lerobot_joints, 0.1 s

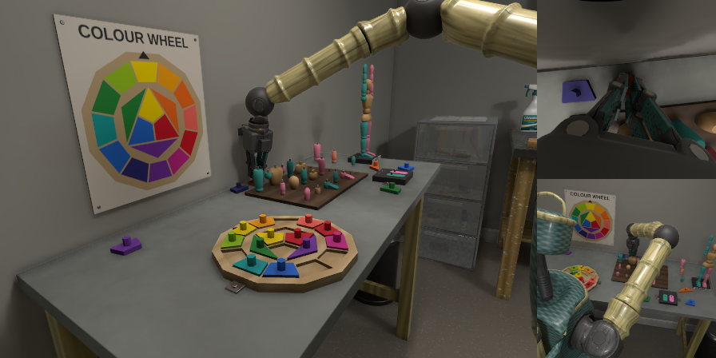R joints 116 6 46 74 -60 -55 55, 909 58 37, 20 -1 -98, -3 -100 0, 8. Torso joints 512. Base. Camera 62 570 297, 80 -53 -27, -56 -83 -4
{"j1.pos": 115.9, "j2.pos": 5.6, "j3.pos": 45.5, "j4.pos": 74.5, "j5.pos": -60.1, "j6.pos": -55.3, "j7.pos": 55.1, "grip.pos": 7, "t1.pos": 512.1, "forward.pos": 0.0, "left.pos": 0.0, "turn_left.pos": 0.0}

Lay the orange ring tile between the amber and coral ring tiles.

{"j1.pos": 116.4, "j2.pos": 5.7, "j3.pos": 45.6, "j4.pos": 74.7, "j5.pos": -59.8, "j6.pos": -55.6, "j7.pos": 55.0, "grip.pos": 0, "t1.pos": 512.1, "forward.pos": 0.0, "left.pos": 0.0, "turn_left.pos": 0.0}
